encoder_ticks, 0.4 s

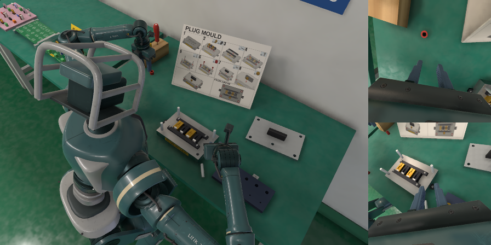R joints 110 82 -98 140 -80 51 1, 363 -166 138, 38 60 -71, 84 -54 0, 24. L joints 128 80 -116 112 -81 96 47, 384 394 108, 3 0 -100, 28 -96 0, 37. Torso joints 259. Base. Camera -48 -517 944, 37 49 -79, 82 -57 2
3299,2981,935,3639,1143,2624,2059,24,3503,2953,723,3319,1126,3144,2588,37,259,0,0,2048

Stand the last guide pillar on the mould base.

3302,2983,937,3643,1143,2628,2062,24,3506,2958,725,3323,1126,3147,2588,37,259,-18,5,2048
